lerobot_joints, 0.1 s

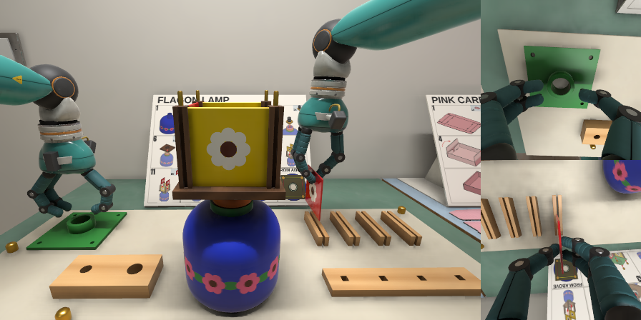R joints 102 39 -89 54 104 -76 -56, 630 -146 119, 1 5 -100, -2 100 5, 0, tips 0 -8 145, 12 7 147, -12 7 146. L joints 81 53 -68 61 -95 80 -65, 599 313 49, -1 0 -100, 0 -100 0, 48, tips 0 34 130, 12 -32 131, -12 -32 131. Torso joints 453. Base. Head 0 17. Camera 199 0 281, 96 0 -30, 0 -100 0
{"right_j1.pos": 102.0, "right_j2.pos": 38.6, "right_j3.pos": -89.5, "right_j4.pos": 53.5, "right_j5.pos": 103.8, "right_j6.pos": -76.2, "right_j7.pos": -56.4, "right_grip.pos": 0, "right_thumb_x.pos": 0.0, "right_thumb_y.pos": -8.5, "right_thumb_z.pos": 144.8, "right_index_x.pos": 11.5, "right_index_y.pos": 6.5, "right_index_z.pos": 146.8, "right_middle_x.pos": -11.5, "right_middle_y.pos": 7.1, "right_middle_z.pos": 146.2, "left_j1.pos": 80.8, "left_j2.pos": 53.2, "left_j3.pos": -68.2, "left_j4.pos": 61.1, "left_j5.pos": -95.2, "left_j6.pos": 79.7, "left_j7.pos": -65.1, "left_grip.pos": 38, "left_thumb_x.pos": 0.0, "left_thumb_y.pos": 33.6, "left_thumb_z.pos": 130.0, "left_index_x.pos": 11.5, "left_index_y.pos": -31.6, "left_index_z.pos": 130.8, "left_middle_x.pos": -11.5, "left_middle_y.pos": -32.0, "left_middle_z.pos": 130.9, "t1.pos": 452.7, "forward.pos": 0.0, "left.pos": 0.0, "turn_left.pos": 0.0, "pan.pos": 0.0, "tilt.pos": 17.2}

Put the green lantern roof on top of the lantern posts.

{"right_j1.pos": 106.2, "right_j2.pos": 41.8, "right_j3.pos": -89.1, "right_j4.pos": 60.3, "right_j5.pos": 105.0, "right_j6.pos": -78.9, "right_j7.pos": -51.9, "right_grip.pos": 0, "right_thumb_x.pos": 0.0, "right_thumb_y.pos": 0.9, "right_thumb_z.pos": 140.5, "right_index_x.pos": 11.5, "right_index_y.pos": -1.8, "right_index_z.pos": 143.3, "right_middle_x.pos": -11.5, "right_middle_y.pos": 0.6, "right_middle_z.pos": 143.7, "left_j1.pos": 80.8, "left_j2.pos": 53.3, "left_j3.pos": -68.1, "left_j4.pos": 61.3, "left_j5.pos": -95.2, "left_j6.pos": 79.7, "left_j7.pos": -65.0, "left_grip.pos": 38, "left_thumb_x.pos": 0.0, "left_thumb_y.pos": 33.8, "left_thumb_z.pos": 130.3, "left_index_x.pos": 11.5, "left_index_y.pos": -31.7, "left_index_z.pos": 130.7, "left_middle_x.pos": -11.5, "left_middle_y.pos": -31.9, "left_middle_z.pos": 131.0, "t1.pos": 452.7, "forward.pos": 0.0, "left.pos": -0.1, "turn_left.pos": 0.0, "pan.pos": 0.0, "tilt.pos": 17.2}
